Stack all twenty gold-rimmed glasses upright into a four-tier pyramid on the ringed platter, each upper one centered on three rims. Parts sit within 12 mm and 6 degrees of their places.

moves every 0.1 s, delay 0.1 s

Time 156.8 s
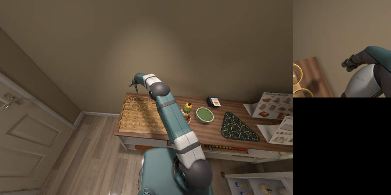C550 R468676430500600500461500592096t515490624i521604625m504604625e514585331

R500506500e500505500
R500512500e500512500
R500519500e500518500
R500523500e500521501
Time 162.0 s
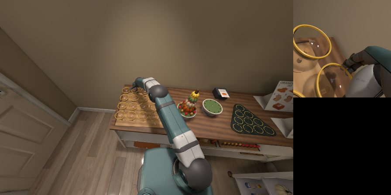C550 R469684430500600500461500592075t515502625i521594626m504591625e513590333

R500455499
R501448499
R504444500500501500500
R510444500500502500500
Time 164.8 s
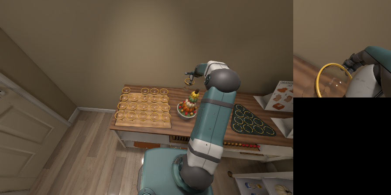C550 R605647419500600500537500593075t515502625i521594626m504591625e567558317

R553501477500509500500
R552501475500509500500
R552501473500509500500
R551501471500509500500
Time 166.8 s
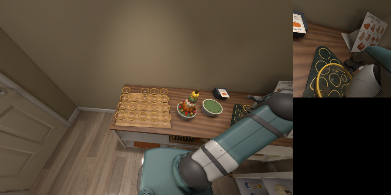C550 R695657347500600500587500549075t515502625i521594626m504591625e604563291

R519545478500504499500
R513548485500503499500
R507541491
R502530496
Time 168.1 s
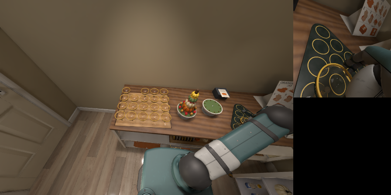C550 R701684340500600500589500545075t515502625i521594626m504591625e614579292

R499507500
hold
hold
Rt501509500i500494500m500497500
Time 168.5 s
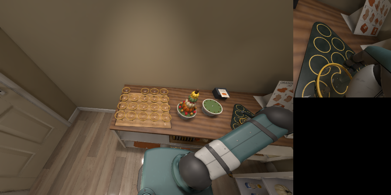C550 R701686340500600500589500545077t514501624i521594625m504591625e614580292

R500501500t499500500i500499500m500499500
Rt500498500i500502500m500502500
Rt500496500i500504500m500504500
Rt500494500i500505501m500509500
Rt501494500i500504500
Rm500505500
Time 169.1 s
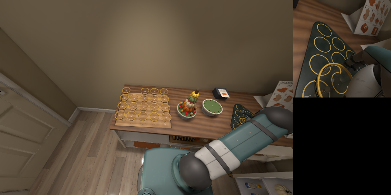C550 R701686340500600500589500545088t514496624i521600626m504597625e614580292

hold
Ri500505498
Ri501507497
Ri501505497
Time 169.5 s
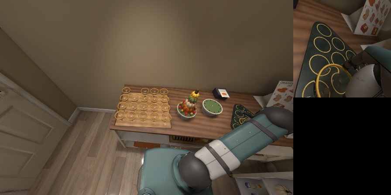C550 R701686340500600500589500545091t515493624i521597627m504600625e614580292

Ri500503498
Ri500500499
R500492500
R499478500
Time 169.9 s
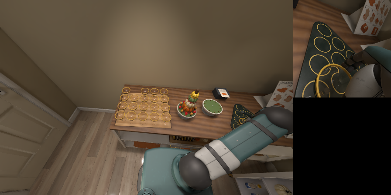C550 R701686340500600500589500545092t515493624i521601625m504600625e614579292

R499463500
R498452500
R497446500
R496443501
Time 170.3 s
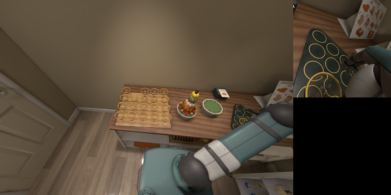C550 R700669340500600500589500545092t515493624i521600625m504600625e608568289

R495443502500499500500
R493444502
R491445503499499501500
R488445504499498501500
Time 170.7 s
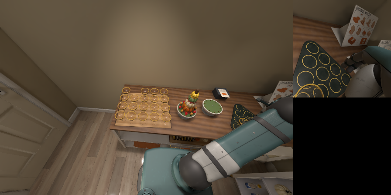C550 R698644340501600500589499546092t515493624i521600625m504600625e600557286

R484446505499497500500
R480447505500497500500
R474451507500497500500
R467457509500495500500
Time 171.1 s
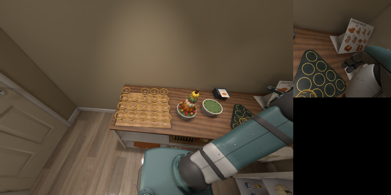C550 R690621342501600500587500549092t515493624i521600625m504600625e590547283

R459467512499493500500
R451479514499492500500
R447490515499491500500
R445496516499491500500
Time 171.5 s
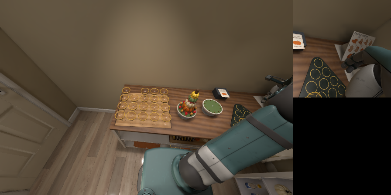C550 R672609347502600499581499558092t515493624i521600625m504600625e576538279

R445499516499490500500
R444500516499489500500
R444500517499489500500
R443500517499489500500
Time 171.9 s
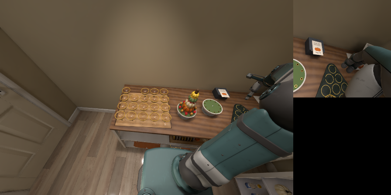C550 R648608353503600498571499570092t515493624i521600625m504600625e563533274

R444500517500488500500
R443500517500488500500
R443500517499487500500
R443500518499486500500
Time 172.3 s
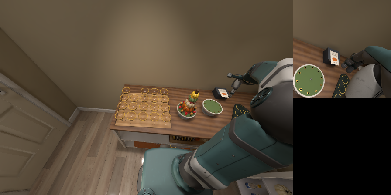C550 R624608359505600498558499581092t515493624i521600625m504600625e553531268

R443500518500486500500
R442500517500486500500
R442500517500486500500
R442500517500485500500
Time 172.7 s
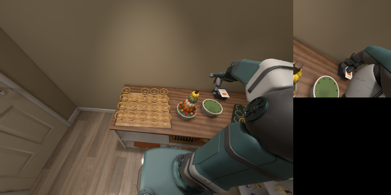C550 R601608365507600498540499592092t515493624i521600625m504600625e548530264

R442500517500485499500
R441499517500484500500
R441499517499485500500
R441500517500485500500
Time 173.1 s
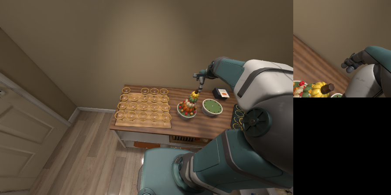C550 R577608371509600499518499598092t515493624i521600625m504600625e546530262

R441500517500485499500
R441500517500484499500
R441500517500485500500
R440500517500486500500
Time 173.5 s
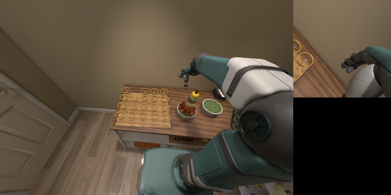C550 R554608377511599501495500600092t515493624i521600625m504600625e545530265

R440499516501486500500
R441500515501486499500
R441500516500486499500
R440500516500486500500
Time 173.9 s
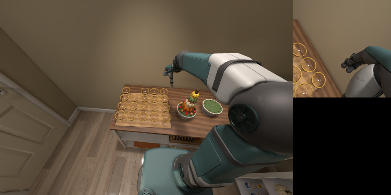C550 R530608384512599503474500597092t515493624i521600625m504600625e543531272

R440500516501487500500
R441500515501488500500
R441500515501488500500
R441501515501488499500
